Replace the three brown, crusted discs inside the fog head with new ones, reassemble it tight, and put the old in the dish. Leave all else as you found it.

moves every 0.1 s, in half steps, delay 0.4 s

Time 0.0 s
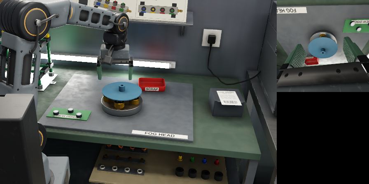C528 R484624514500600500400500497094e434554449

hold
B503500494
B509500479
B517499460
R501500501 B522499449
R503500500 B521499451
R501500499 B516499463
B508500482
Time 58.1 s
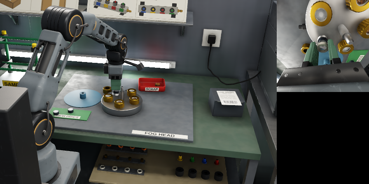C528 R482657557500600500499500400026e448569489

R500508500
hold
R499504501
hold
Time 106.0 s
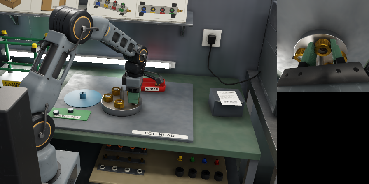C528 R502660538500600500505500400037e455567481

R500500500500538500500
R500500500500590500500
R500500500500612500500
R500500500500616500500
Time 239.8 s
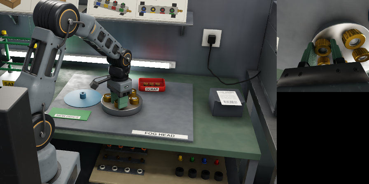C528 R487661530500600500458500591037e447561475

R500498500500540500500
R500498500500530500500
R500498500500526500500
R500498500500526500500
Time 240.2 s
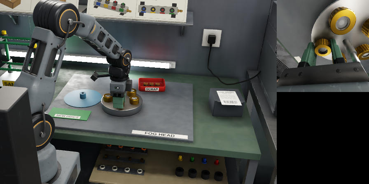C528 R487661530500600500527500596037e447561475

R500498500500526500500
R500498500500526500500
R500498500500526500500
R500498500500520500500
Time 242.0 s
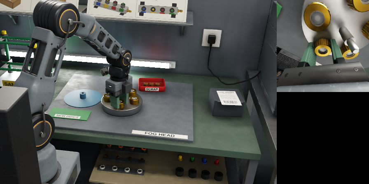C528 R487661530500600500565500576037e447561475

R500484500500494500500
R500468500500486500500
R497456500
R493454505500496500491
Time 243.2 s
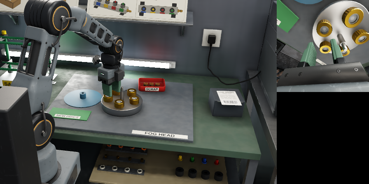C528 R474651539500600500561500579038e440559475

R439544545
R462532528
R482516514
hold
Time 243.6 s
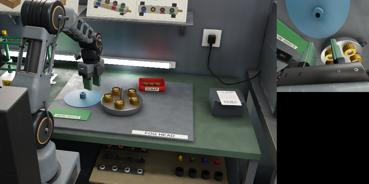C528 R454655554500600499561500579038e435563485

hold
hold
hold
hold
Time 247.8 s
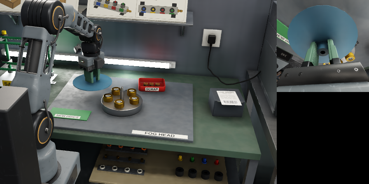C528 R465645553500600501561500579025e438561479

R548510481499500499500
R522506493
hold
hold
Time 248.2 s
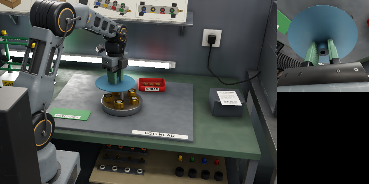C528 R486644545499600501561500579025e445562477

R500500500
R500502500
R500504500
R500508500
R500510500
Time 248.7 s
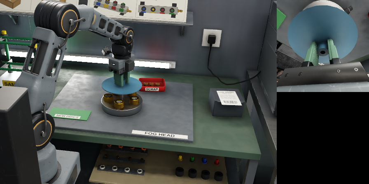C528 R489645544500600500561500579025e447562478

R500510500
R500510500
R500510500
R500512500
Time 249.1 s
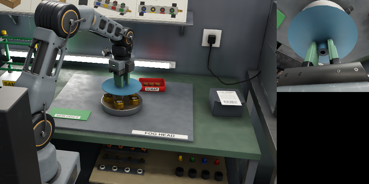C528 R489647544500600500561500579025e447563478

R500510500
R500510500
R500510500
R500510500
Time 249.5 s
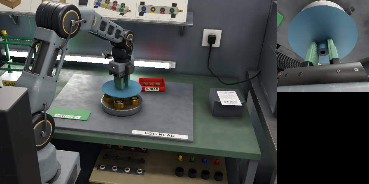C528 R489649544500600500561500579025e448563479

R500508500
hold
hold
R500502500500500500512
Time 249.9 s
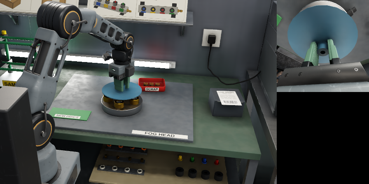C528 R489651544500600500561500579025e448564480

hold
hold
hold
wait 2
R500496500
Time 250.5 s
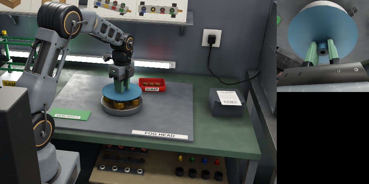C528 R489652544500600500561500579030e448564480

R500484500
R499466499
R498438496
R497416492500500500540
R483418474500500500540
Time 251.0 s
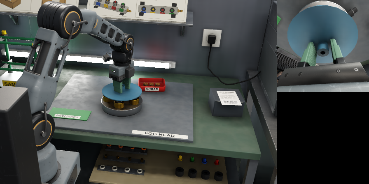C528 R489651544500600500561500579037e448563480

R469434454500500500540
R461460441500500500540
R464484441499500501540
R475496459499500501540
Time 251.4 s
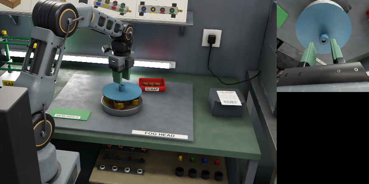C528 R488637543500600500561500579037e444559473

R487500481500500500537
hold
hold
hold
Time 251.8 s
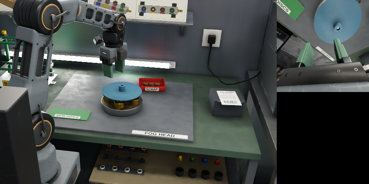C528 R480629531500600500561500579061e436555461

hold
hold
hold
hold
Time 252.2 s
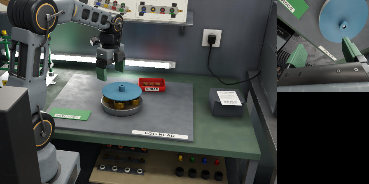C528 R480629529500600501561499579094e436554461

hold
hold
hold
hold
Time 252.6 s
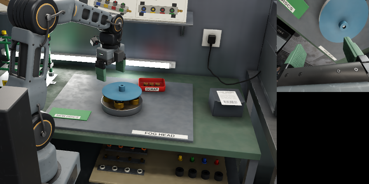C528 R480629530500600501561500579094e436554461

hold
hold
hold
hold
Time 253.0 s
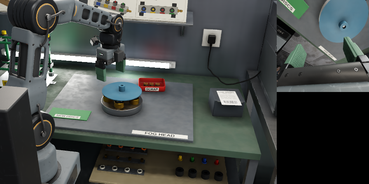C528 R480629530500600501561500579094e436554461

done
